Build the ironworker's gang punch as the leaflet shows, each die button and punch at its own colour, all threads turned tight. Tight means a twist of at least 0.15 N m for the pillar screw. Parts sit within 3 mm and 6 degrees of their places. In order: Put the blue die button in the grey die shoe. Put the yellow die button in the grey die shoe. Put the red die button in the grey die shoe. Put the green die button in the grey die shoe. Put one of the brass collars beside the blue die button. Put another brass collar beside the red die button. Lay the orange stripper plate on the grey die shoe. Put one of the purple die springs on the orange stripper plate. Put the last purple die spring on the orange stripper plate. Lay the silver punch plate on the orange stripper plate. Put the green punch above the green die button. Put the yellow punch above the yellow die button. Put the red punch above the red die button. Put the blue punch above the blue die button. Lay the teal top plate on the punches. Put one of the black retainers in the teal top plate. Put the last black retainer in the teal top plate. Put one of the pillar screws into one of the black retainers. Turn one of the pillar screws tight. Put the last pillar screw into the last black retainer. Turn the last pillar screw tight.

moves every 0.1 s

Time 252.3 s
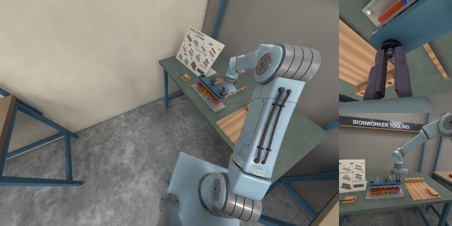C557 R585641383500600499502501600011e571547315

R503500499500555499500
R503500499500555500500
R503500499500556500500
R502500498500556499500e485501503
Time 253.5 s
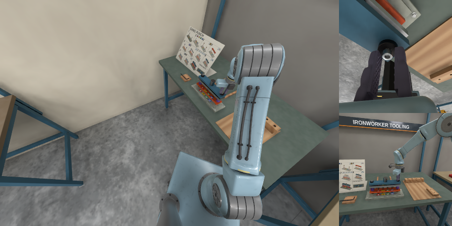C557 R588641381500600499600500491020e557548319

R499500504500451500500
R499500504500446500500
R497500504500445501500
R496500503499445501500
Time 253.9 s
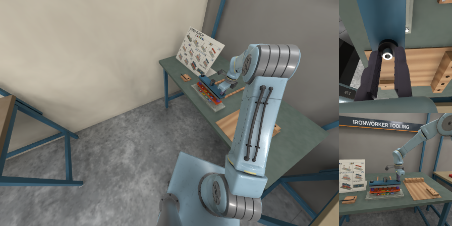C557 R587641383500600500572500570020e564547317

R497500502499445500500e519500496
R496500502500445500500
R496500501500445501500
R495501499500444501500
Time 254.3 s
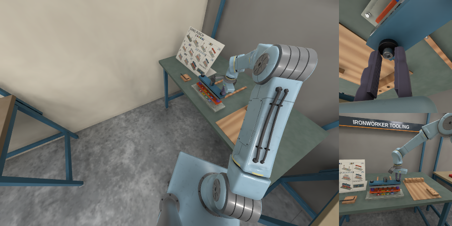C557 R585640383500600499496501600020e572547315

R495501498500444501500
R496500498500445500500
R496500497500445500500
R497500496499445500500
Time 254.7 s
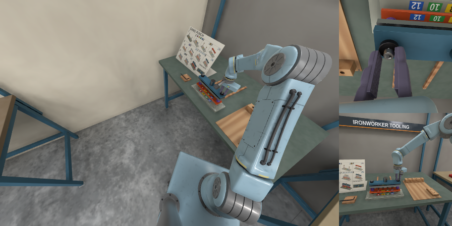C557 R583641382500600500422500563020e578547313

R498500496499444500500
R499500496500444501500
R500500496500446501500e519503493
R501500496500446500500
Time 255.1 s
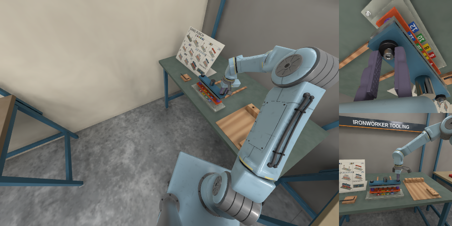C557 R583641381500600499400500493020e585548311

R502500496500446500500
R502500496500447501500
R503500497500447501500
R504500498500448501500
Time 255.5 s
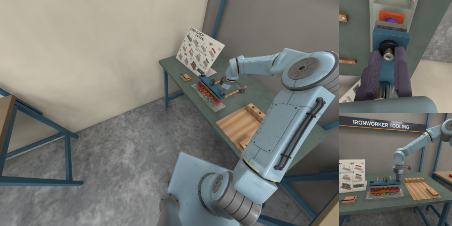C557 R584640379500600499446499416020e592549309

R504500498500450501500
R504500499500450500500
R504501500500450500500
R503500501500451501500e516509498
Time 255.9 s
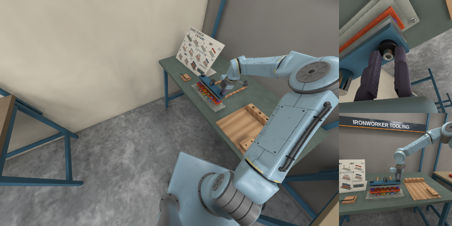C557 R586640379501600499510499401020e597552308

R504500502500454501500
R503500502500460500500
R501500501500476500500
hold
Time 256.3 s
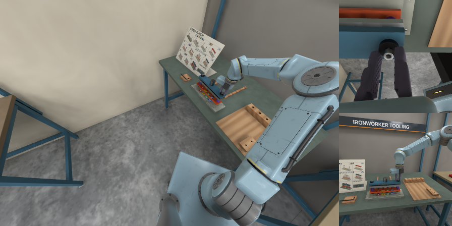C557 R587640379501600499569499428020e602555307

R501501500500499500500
hold
R500500500500500500480
R499500501
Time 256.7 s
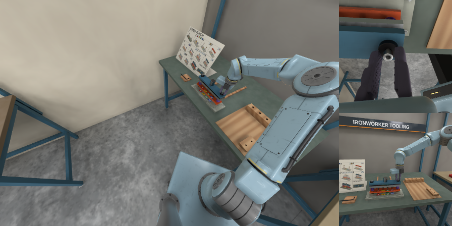C557 R587641379501600499570499428016e602555307

R498500502500502500500
R498500501500515500500
R499500499500531500500
R499500499500542500500
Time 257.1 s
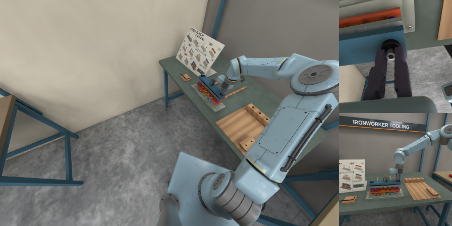C557 R586641380500600499544499410011e600554308

R498500499500548500500e491494501
R498500499500551499500
R498500500500552499500
R498500501500552499500
